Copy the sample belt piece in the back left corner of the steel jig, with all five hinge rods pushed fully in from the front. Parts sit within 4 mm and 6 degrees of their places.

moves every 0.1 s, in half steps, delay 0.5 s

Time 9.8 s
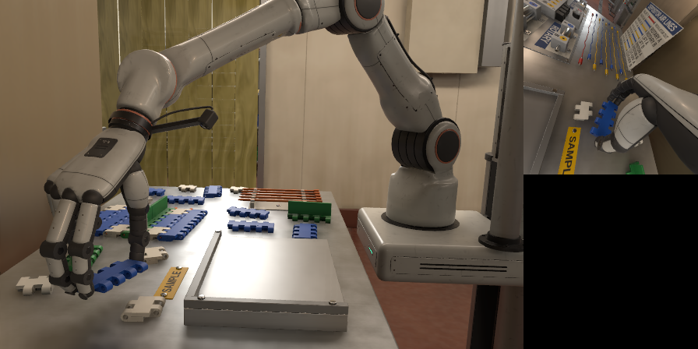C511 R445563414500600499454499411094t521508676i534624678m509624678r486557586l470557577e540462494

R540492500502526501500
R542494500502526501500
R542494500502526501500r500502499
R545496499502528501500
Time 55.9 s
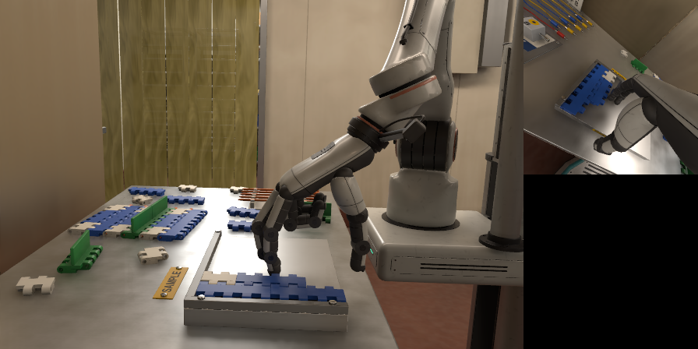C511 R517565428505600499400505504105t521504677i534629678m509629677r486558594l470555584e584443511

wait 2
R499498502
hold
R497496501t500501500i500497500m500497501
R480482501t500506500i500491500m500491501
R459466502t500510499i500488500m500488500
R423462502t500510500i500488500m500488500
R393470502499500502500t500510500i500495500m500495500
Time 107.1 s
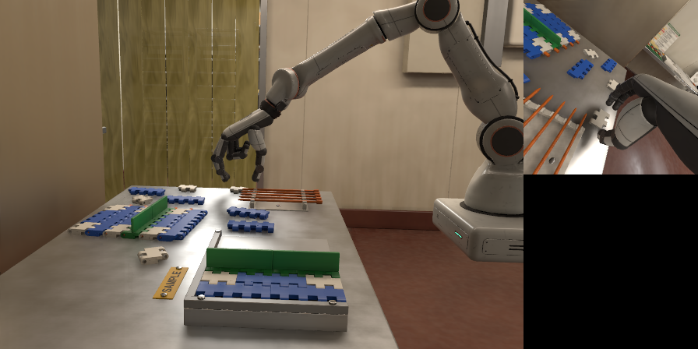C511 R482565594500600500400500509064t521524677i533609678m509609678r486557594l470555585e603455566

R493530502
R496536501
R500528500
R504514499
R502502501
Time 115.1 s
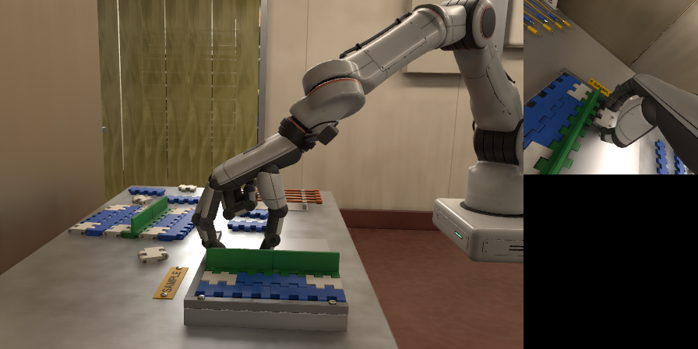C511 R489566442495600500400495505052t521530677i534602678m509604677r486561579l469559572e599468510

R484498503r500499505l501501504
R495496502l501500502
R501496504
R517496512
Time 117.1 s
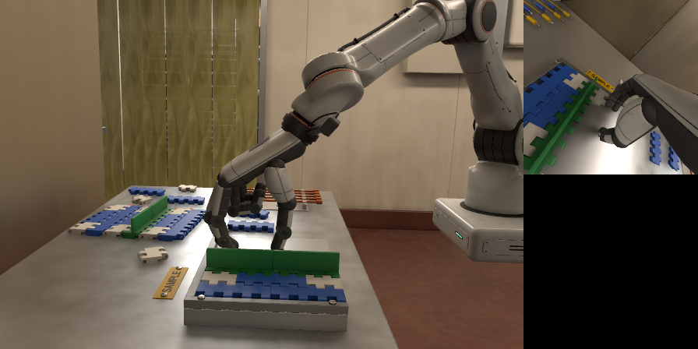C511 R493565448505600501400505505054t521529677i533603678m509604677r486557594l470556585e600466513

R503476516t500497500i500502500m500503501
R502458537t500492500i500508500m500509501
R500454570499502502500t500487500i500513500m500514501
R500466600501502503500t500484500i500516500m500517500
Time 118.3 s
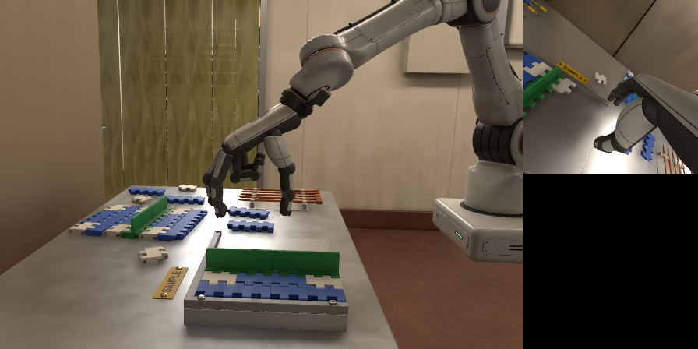C511 R492556476503600499400503505103t521504677i534629679m509629679r486557594l470556585e608454529

R503520516
hold
hold
hold
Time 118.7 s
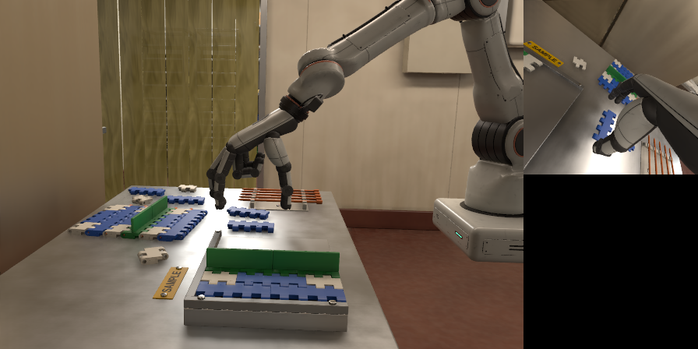C511 R492560501500600499400500506114t521499677i534634679m509634678r486557594l470556585e612451538

R499514502
R497530503
R499536502
R502528501
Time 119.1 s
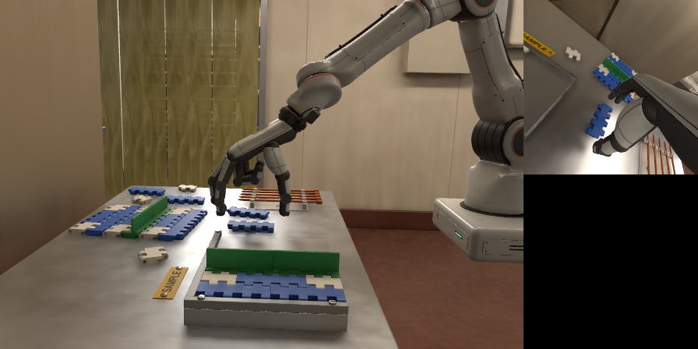C511 R492565507500600500400500507114t521499677i534634679m509634678r486557594l470556585e611451539

R502514501
R501502503
Rm500501501
hold
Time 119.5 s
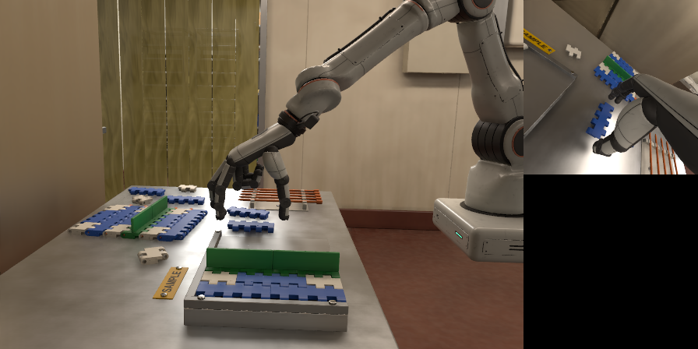C511 R491569507500600500400500507114t521499677i534634679m509634678r486557594l470556585e609452538

Rt500502500m500497501
Rt500508500i500494499m500491500
Rt500511500i500490500m500488500
R504500501t500511500i500490500m500489500
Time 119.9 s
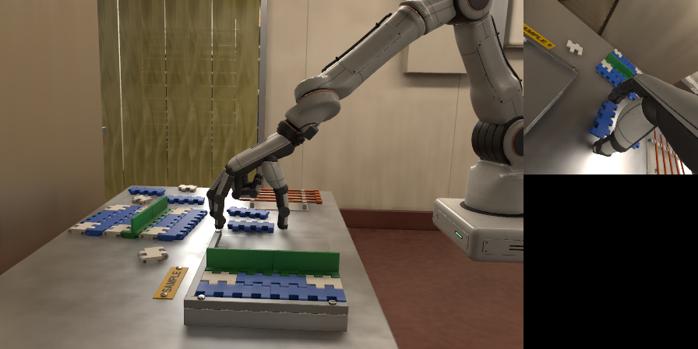C511 R491573507500600500400500507113t521499677i534634679m509633677r486557594l470556585e607453537

Rt500504500i500495500m500495500
Rt500501500i500501500m500499500
Rt500507500i500498500m500496500r500500498l501500498
Rt500514500i500495500m500494499r500500496l501500496
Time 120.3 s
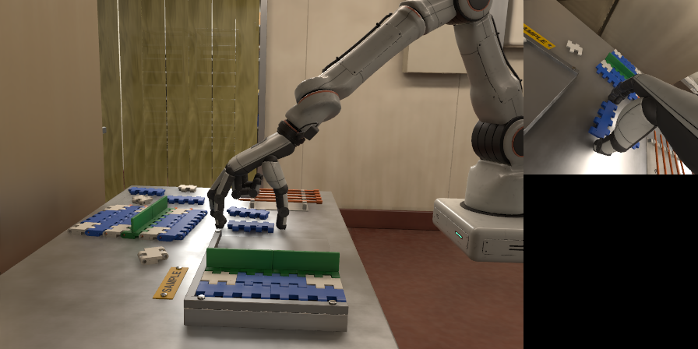C511 R491572507499600501400499507104t521504677i533630678m509628678r486557594l470556585e607453537

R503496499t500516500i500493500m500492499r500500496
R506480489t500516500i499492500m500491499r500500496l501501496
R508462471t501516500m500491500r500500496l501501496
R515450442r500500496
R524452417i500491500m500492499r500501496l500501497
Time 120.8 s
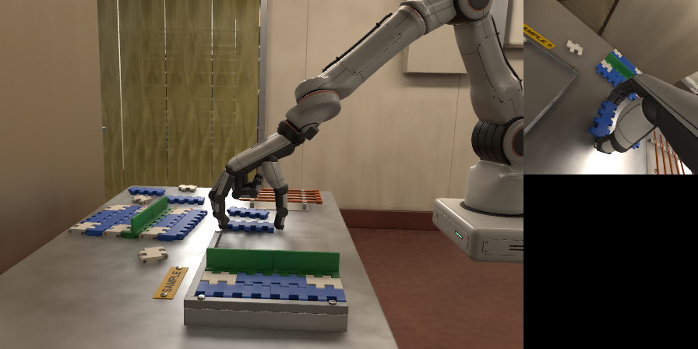C511 R491572507500600501400500507097t522507677i534626678m509625678r486557593l470556584e607453537

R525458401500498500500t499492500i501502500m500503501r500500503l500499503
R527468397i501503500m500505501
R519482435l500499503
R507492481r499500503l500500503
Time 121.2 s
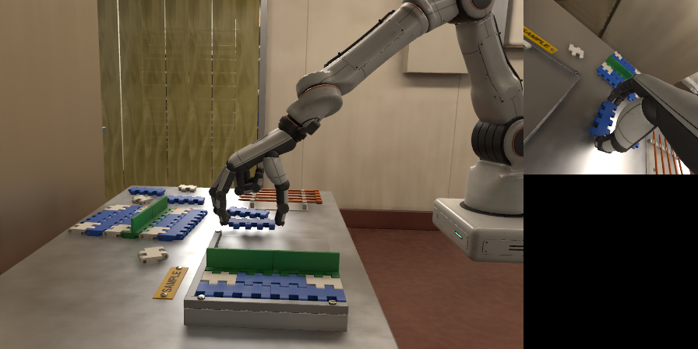C511 R492570505500600500400500507095t521509677i533625678m509624678r486557589l470556580e609452537

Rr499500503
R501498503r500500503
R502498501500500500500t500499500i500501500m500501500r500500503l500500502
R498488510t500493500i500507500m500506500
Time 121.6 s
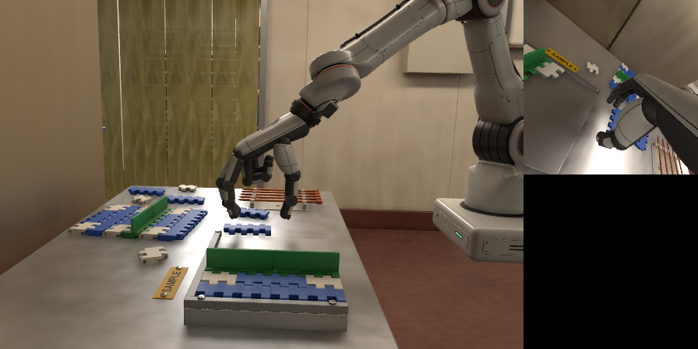C511 R497560483500600500400500507082t521516677i534619678m509619678r487557588l470556580e612452531

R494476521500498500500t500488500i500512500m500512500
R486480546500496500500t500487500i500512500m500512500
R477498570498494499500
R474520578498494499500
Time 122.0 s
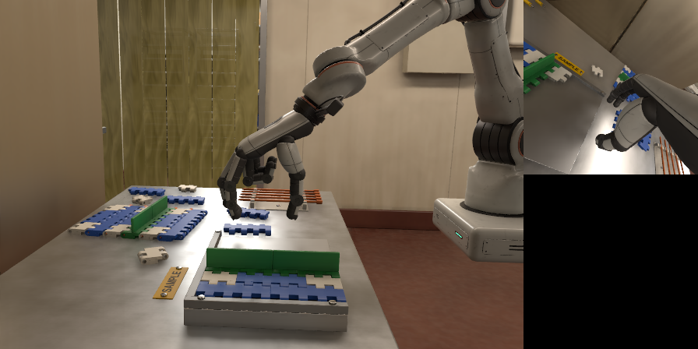C511 R498559480500600500400500507086t521513677i534620678m509620678r486557592l470556583e612452531

R476532572497496501500
R485536554499498502500
R493532531
R499518515500500500500
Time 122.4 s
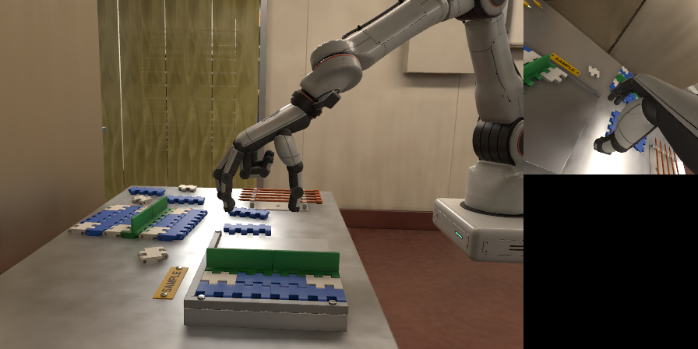C511 R496556485500600501400500505108t521502677i534631678m509631678r486557594l469556584e613451533

R501506504
hold
hold
R502512501501500503500
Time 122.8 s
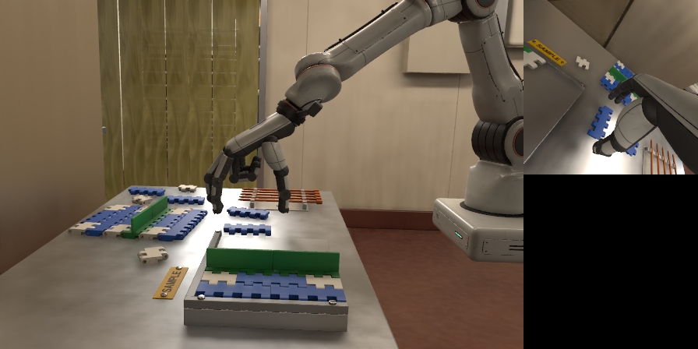C511 R490563499500600500400500501114t521498677i534634678m509634678r486557594l469556584e610452537

R500528500
R500534500
R501526503
R503514503
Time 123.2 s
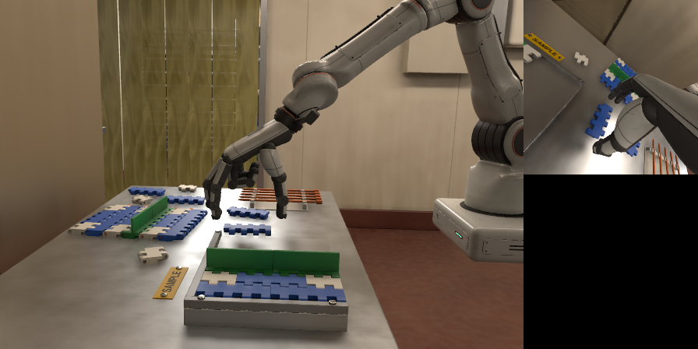C511 R490565501500600500400501501114t521498677i534634678m509634678r486557594l469556584e608452537

hold
hold
hold
Rt500505500i500495500m500495500
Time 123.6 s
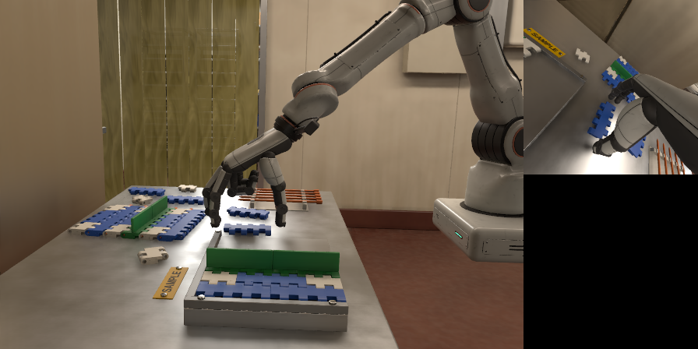C511 R489571501500600500400500501114t521498677i534634678m509634678r486557594l469556584e606453536

Rt500510500i500490500m500489500
Rt500511500i500489500m500488500
Rt500505500i500501500m500496500
Rt500502500i499500500r500501499
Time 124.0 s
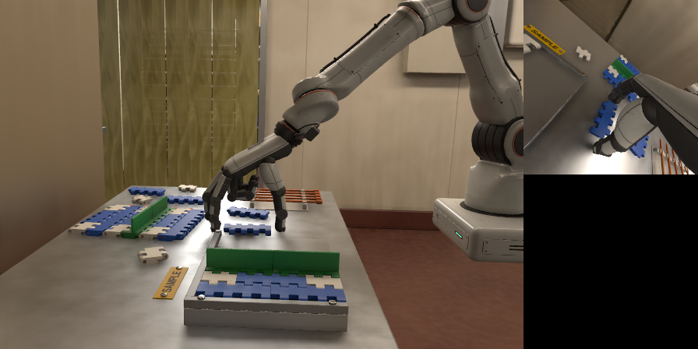C511 R489572501499600500400499501114t521498677i534634678m509634678r486557594l469556584e606454536

Rt500508500i499497500m500498499r500500496l501500497
Rt501513500i500492500m500495499l501501496
Rr500500496
R504486495t501515500i500491500m500491500r500500496l501501496
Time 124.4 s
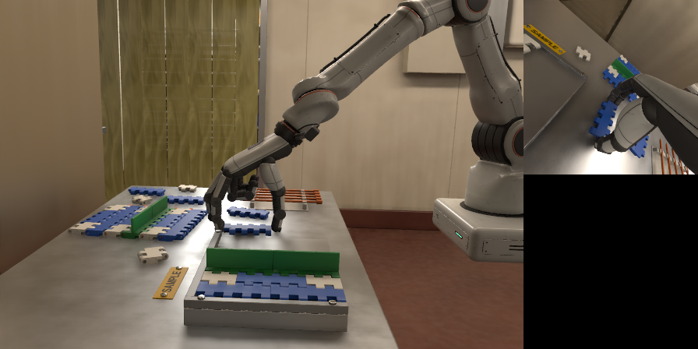C511 R489572501499600500400499501098t521507677i534627678m509625678r486557594l469556584e606454536

R506462483r500500496
R514444456i499491500r500501496l501501497
R526442422r500501496l500501497
R534452395500502500500
R538464384r500501496l500501497
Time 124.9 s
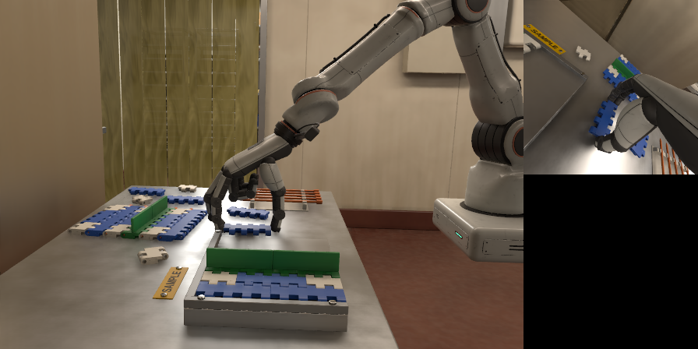C511 R490572501500600500400500501095t521509677i534625678m509625677r486557589l470557580e606454536

R539478380
R539488380500502500500t500516500r499501497l500501497
R537494379
R536502383r499502498
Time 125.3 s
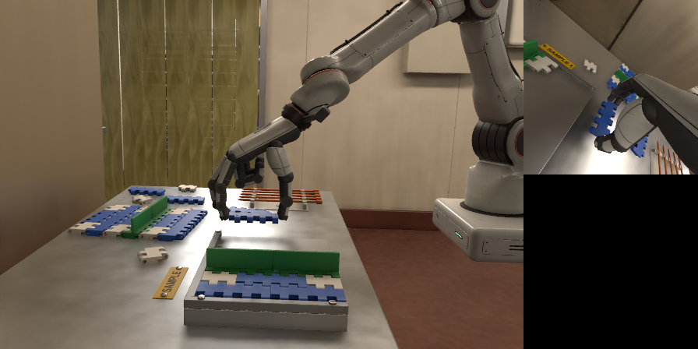C511 R494562488499600500400499502095t521508677i533624678m509624678r486558584l470558576e610452534

R531510403498500499500
R523516436
R512514466498500499500
R506506489
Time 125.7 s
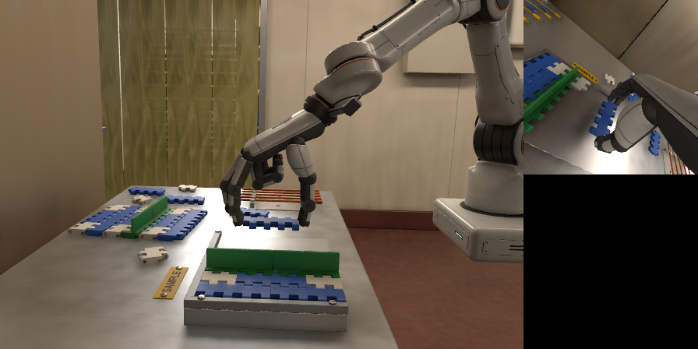C511 R502558461499600501400499504095t521508677i533624678m509624678r486558581l469559573e611454525

hold
hold
hold
R500508500
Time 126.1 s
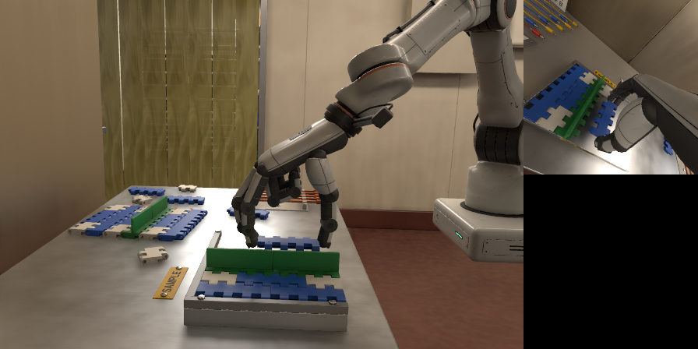C511 R508561442499600501400499504095t521508677i533624678m509624678r486560579l469559572e610459514

R498518499498500499500
R500520500
R501514503
R501508503
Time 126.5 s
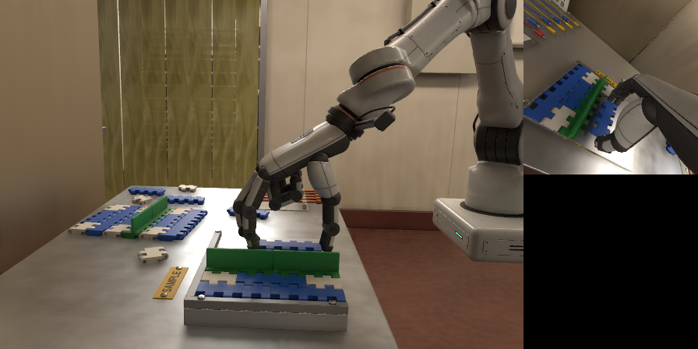C511 R508561441500600500400500504095t521508677i533624678m509624678r486560579l469559572e609460514

hold
hold
hold
Rt500508500i500496500m500496500
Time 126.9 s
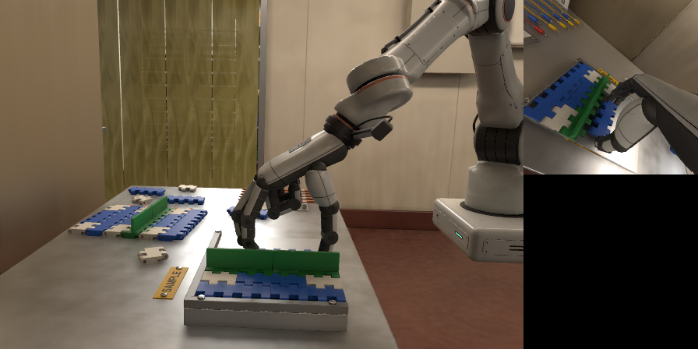C511 R507565441500600500400500504095t521508677i533624678m509624678r486560579l469559572e608461513

Rt500501500i500499500m500499500
Rt500499500i500501500m500501500
Rt500499500i500502500m500502500
Rt500498500i500503500m500503500
Rt500498500i500503500m500503500
Rt500498500
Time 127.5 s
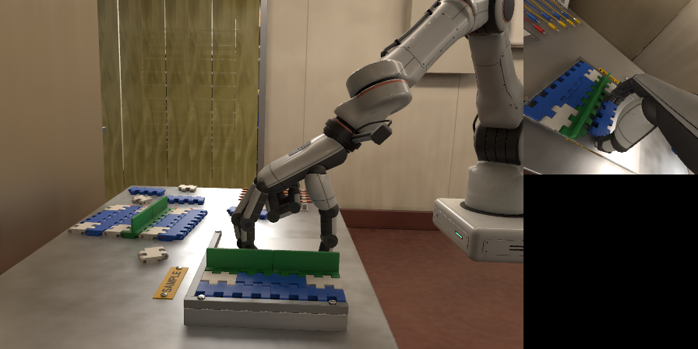C511 R507566441500600500400500504095t521508677i533624678m509624678r486560579l469559572e608461512

Rm500502500r500497504l500499502
R504494501501500504500r500498509l501497508
R506488502501500515500r501498507l500498505
R506484500501500522500r501500504l500498508
